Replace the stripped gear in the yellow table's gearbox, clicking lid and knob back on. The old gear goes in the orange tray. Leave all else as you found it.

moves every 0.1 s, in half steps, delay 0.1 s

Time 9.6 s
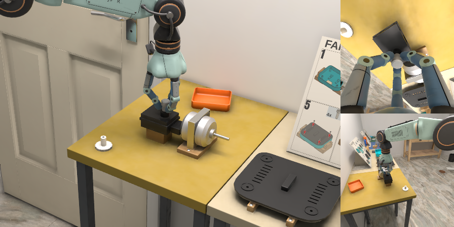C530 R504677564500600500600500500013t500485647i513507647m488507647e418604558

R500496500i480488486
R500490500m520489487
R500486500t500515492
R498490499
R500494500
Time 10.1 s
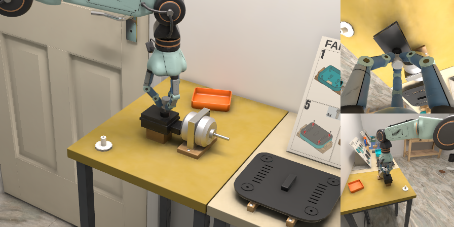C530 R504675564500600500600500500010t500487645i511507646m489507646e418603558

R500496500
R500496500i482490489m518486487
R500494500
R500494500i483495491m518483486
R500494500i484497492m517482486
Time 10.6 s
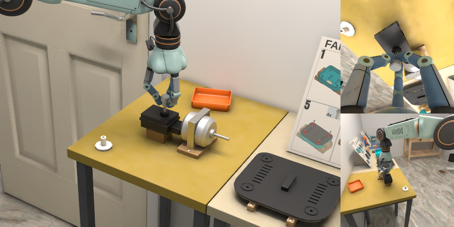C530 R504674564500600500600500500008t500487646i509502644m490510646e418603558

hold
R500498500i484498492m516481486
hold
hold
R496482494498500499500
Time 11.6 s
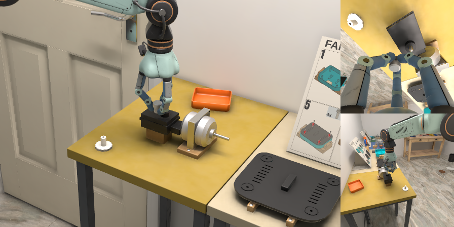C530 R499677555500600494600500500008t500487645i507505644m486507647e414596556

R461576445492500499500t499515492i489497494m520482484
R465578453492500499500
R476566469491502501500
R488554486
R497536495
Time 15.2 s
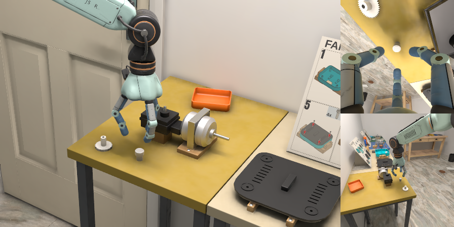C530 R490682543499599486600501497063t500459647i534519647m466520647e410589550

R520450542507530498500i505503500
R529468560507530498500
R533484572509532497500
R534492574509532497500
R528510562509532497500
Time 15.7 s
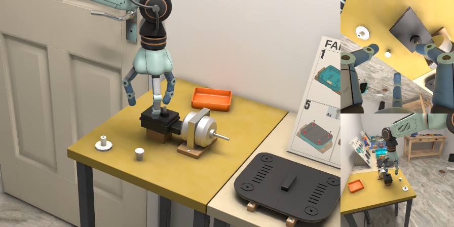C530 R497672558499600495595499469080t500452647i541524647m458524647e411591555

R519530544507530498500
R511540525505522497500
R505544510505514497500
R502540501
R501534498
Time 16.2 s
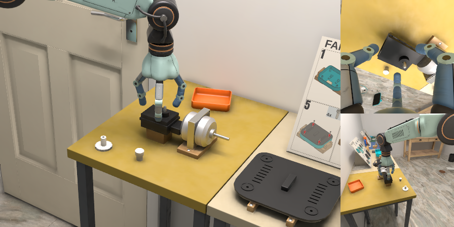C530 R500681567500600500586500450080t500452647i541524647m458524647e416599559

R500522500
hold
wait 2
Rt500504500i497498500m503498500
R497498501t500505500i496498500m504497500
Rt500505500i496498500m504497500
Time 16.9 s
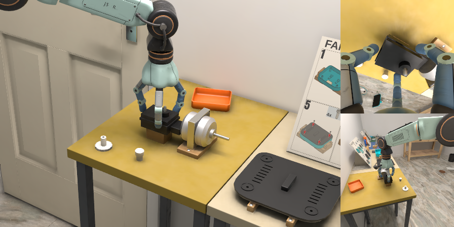C530 R500685567500600500586500450079t500453647i541524647m458524647e416600559

Rt500505500i496498500m504498500
Rt500505500i496497500m504498500
Rt500505500i495497500m504498500
Rt500499500i495497500m504498500
Rt500501500i498499500m502499500
Rt500512497i486492496m515492496
Rt500525493i473485489m528484490
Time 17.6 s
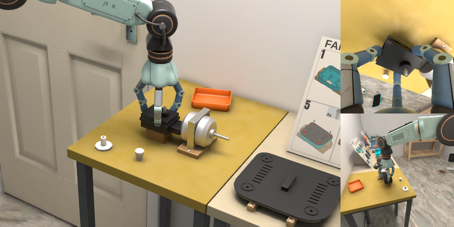C530 R500684567500600500586500450065t500459647i535519647m464520647e416599559

Rt500531489i464480482m536480483
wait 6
R503498499
R503496499
R503494499
R503492499
R503488499
R501488498
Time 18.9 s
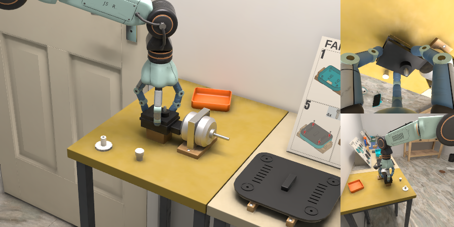C530 R500684567500600500587500450061t500462646i534518646m465519646e416599559

R500494500
R500496500t500524491i464482482m536481482
R500496500
hold
R500498500
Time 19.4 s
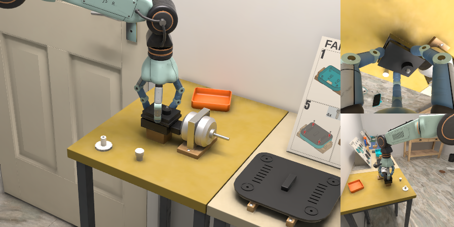C530 R500682567500600500586500450059t500465645i534518646m465519646e416599559

hold
Ri463483482m537482482
hold
Rt500521492i467486485m533485485
R497498503t500516495i472489489m528488489
R492494504t500512497i476492492m524491492
R493480502t500510497i478493493m522492493
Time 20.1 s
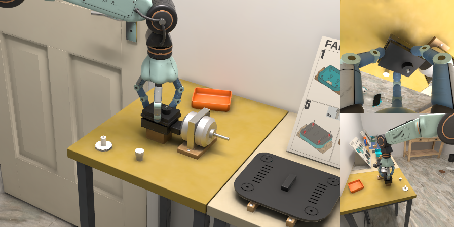C530 R499682567500600500586500450059t500465645i534519646m465519646e416598559

R497464501t500508498i480494494m520494494
R499456502t500507498i482495495m519495495
R498454506i483495495m518495495
R493466527t500506499
R485486552498500499500
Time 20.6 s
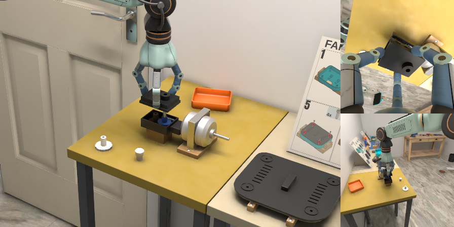C530 R499671568500600500586500450060t500465645i534519646m465521646e413594559

R482520568i481495495m519493495
R479546575i482495495m518494495
R479560577501500498500i482496495
R480562573t500505499i483496496m517495496
R484568562499500497500m516495496
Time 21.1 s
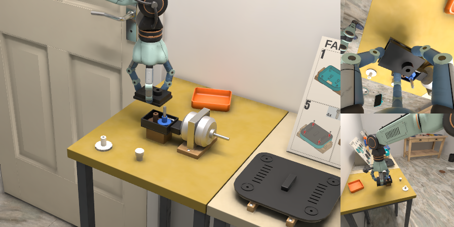C530 R493681588502600499586498450060t500465646i534520646m465520646e412592567

R488574549
R492566531t500504499i484497496
R496550511m516496496
R499532502
R500520500
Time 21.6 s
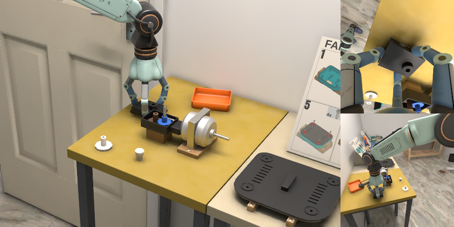C530 R490697597502600499586498450061t500464646i534520646m465521646e414597573

R500508500i483496496
Rm517495496
Rt500505498i482496495m519494495
Rt500505499m518495496
Rt500504499i487496497m514496497
Rt500501500i495499499m505499499
R500502500t500499500i501500500m499501500
R500500500t500497500i503502500m497502500
R500498500t500495500i504502500m496502500
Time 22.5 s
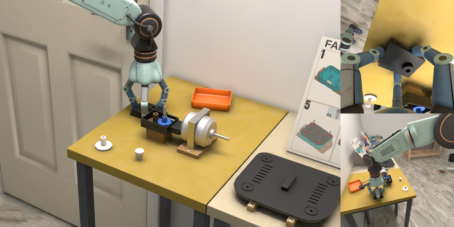C530 R490699597502600499587497450063t500464646i535521646m463521646e414598573

Rt500488500i508505500m492504500
R500494500i506503500m494503500
R500478500t500493501m498501500
R500464500i501500500
R500474500
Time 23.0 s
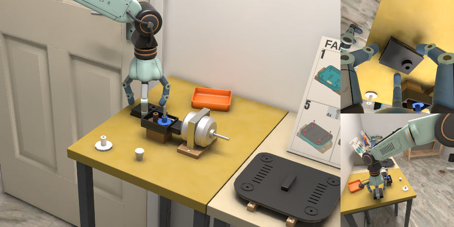C530 R491695597502600499586497450081t500452646i542524646m457525646e414597573

hold
R500500500
hold
R500496500t500506500i495497500m505497500
R501478498500494500500t500512500i490494500m510494500
R503458490500488500500t500512500i490494500m510494500
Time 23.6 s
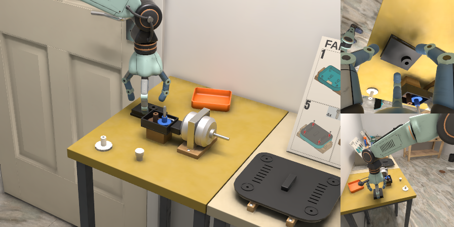C530 R490692597502600499587498450076t500455647i540523646m460523646e413596573

R512450470500478500500t500512500i490494500m510494500
R519450447499468502500t500513500i490494500m510494500
R528454429501464503500t500513500i490494500m510494500
R532460422501462503500t500513500i490494500m510494500
R533464418499462502500t500506500i490494500m510494500
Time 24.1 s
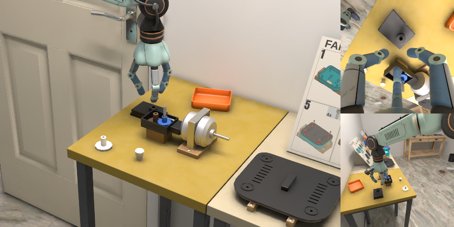C530 R496679584502600500597498475039t500475647i525514647m475514646e412593568

R531464420500464500500t500505500i496498500m504498500
R528476429500464500500i496498500m504498500
R524492439499464502500t500503499i498499499m502499499
R517516461499470502500t500507497i492495496m508495496
R508536482500476500500t500503499i497499499m503499499
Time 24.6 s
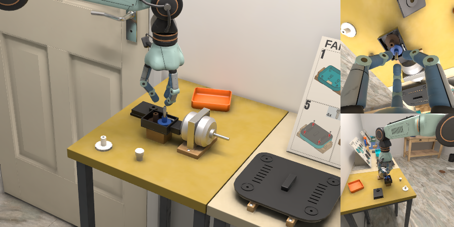C530 R503674565500600500600500509022t500482646i517510646m483510646e416600559

R502542494t500505498i494496497m506496497
R501534498t500507497i491495496m509495496
R501520498498500499500t500496501i502501502m498501502
hold
Rt500492503i507505504m493504504
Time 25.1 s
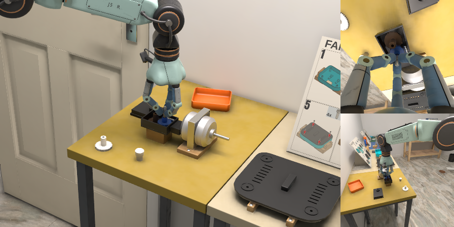C530 R504682564500600500599500517009t500487645i511506644m489506644e418604558

Rt500497502i504502502m497502502
Rt500504501i497498501m503498501
Rt500505500
Rt500506500i495497500m505497500
Rt500506499i494497499m506497499
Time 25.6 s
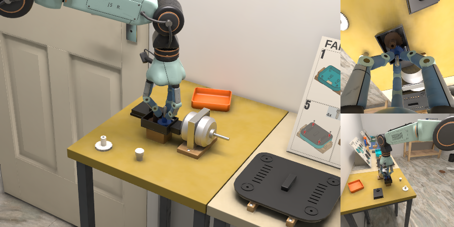C530 R504682564500600500599500517013t500486647i513507647m487507647e418604558

Rt500505500i494497500m506497500
Rt500505500i495497500m505497500
Rt500502499i497498498m503498498
Rt500507495i490494493m510494493
Rt500512492i484491488m516491488
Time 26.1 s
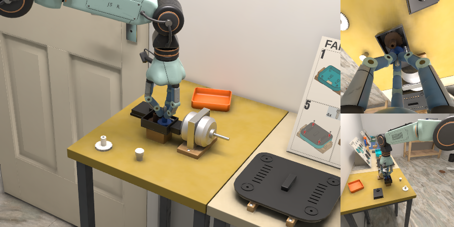C530 R504682564500600500599500517004t500490647i509505648m491505647e418604558

Rt500514492i483490488m518490488
R500496500t500513493m517491489
R500482500
R499466502
R497454501
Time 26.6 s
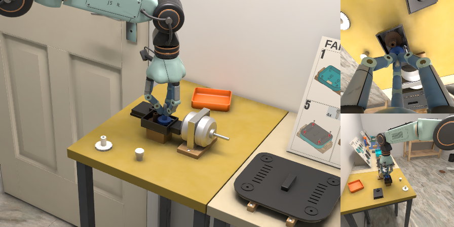C530 R504679564500600500599500517002t500491646i508504646m492504646e418603558

R491452503
R463478515
R432508528
R415526535
R412538536
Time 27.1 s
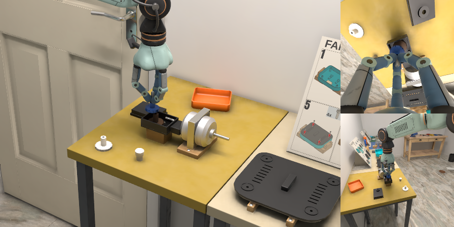C530 R493674568501600500599499517002t500491646i508504646m492504646e411591558

R420550533
R432558528
R456558517
R480550508
R495536503
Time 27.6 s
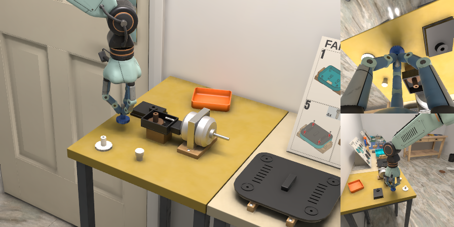C530 R476688575501600500599499517002t500491646i508504646m492504646e403580560

R498522499
hold
R500502500
hold
hold
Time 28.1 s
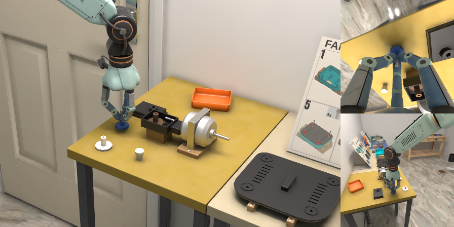C530 R476692575501600500599499517002t500491646i508504646m492504646e404581560

Rt500510495i488493492m513493492
Rt500503499i496497498m504498498
Rt500499500i501500500m499501500
Rt500497500i503502500m497502500
Rt500495500i504502500m496502500
Rt500491500i508505500m492505500
Rt500493500
Ri505503500m496503500
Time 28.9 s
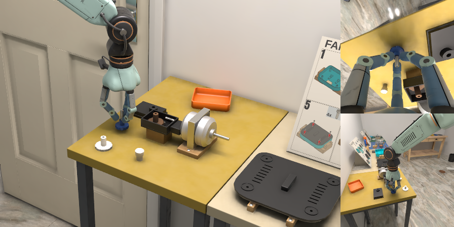C530 R476692575500600500599500517016t500483646i514508646m486508646e405581560

hold
hold
R500496500
R500478500500498500500
R504456499500496500500
R523438493500492500500
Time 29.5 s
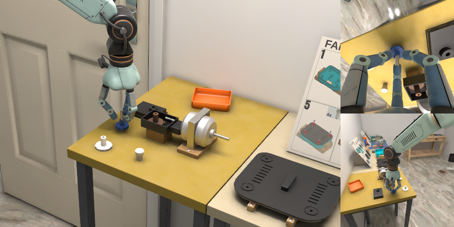C530 R476690575500600500598500517023t500481646i517510646m483510646e404581560

R543436485499488502500
R567458476499488502500
R584484469500488500500
R577514471500490500500
R560532478500490500500
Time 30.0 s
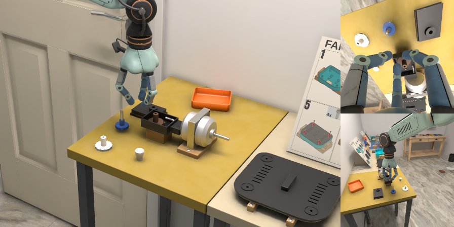C530 R490678570500600500596500527023t500481646i517510646m483510646e408587559

R533536488
R511534497501498498500
R500520500
hold
R500500500
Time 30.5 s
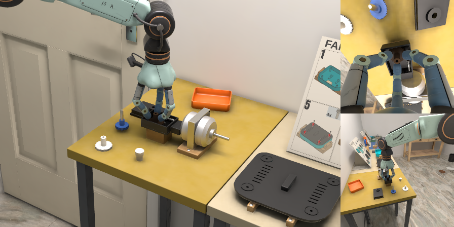C530 R498686567500600500595500531023t500481646i517510646m483510646e415598559

hold
Rt500504500i496498500m504498500
hold
Rt500504500m504498500
Rt500504500i496498500m504497500
Rt500504500i496498500m504497500
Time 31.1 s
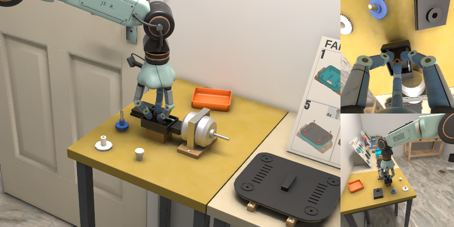C530 R498686567500600500595500531015t500484646i514508646m487508646e415598559

Rt500504500i496498500m504497500
Rt500499500i496497500m500500499
Rt500504498i494496497m507496496
Rt500510495i488493492m514492492
hold
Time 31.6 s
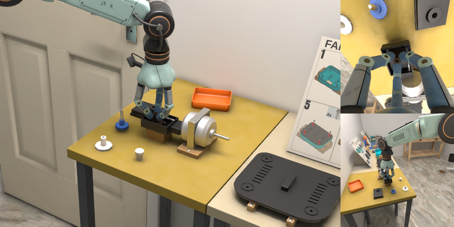C530 R498686567500600500595500531010t500486646i511506647m489506647e415598559

R500498500m513493493
R500480500m512493493
R501462503501500498500
R511454518501500490500
R524458535504500482500
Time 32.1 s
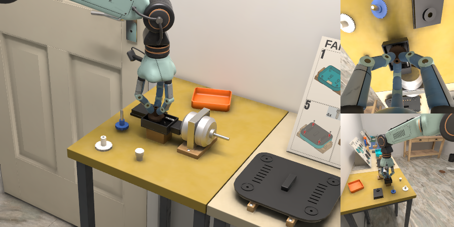C530 R499680568502600501595498531008t500487646i510506646m489506646e414596559

R540478557505500478500
R555500577506500477500
R562512588506500475500t500510495i488494493m513492492
R563514590507500473500t500511494i487493492m514491491
R560512587507500473500t500513493i485492491m516490490
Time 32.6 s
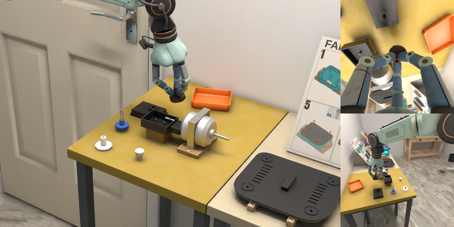C530 R512677587523597506592477531008t500487646i510506646m490506646e414596566

R560512587506500475500i484491490m517489489
R562514588506500475500
R560520581507500473500
R541532555507500477500
R521542532506498481500
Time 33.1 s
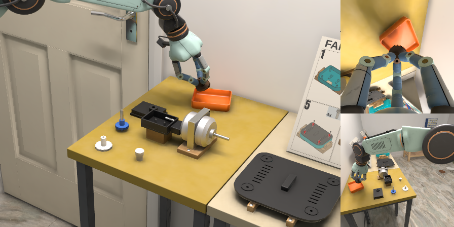C530 R528681611544589511585455528008t500488646i510506646m490506646e418609577

R509530511
R503510503502500494500
Rt500511494i487493492m514491491
Rt500509495i489495494m511492493
R501504498
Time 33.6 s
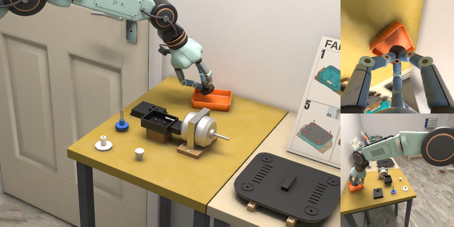C530 R530686613550586514581448528008t500488646i510506646m490506646e419610579

R504518501i489494494
R505530504
R503532503
R500528500
R501522498
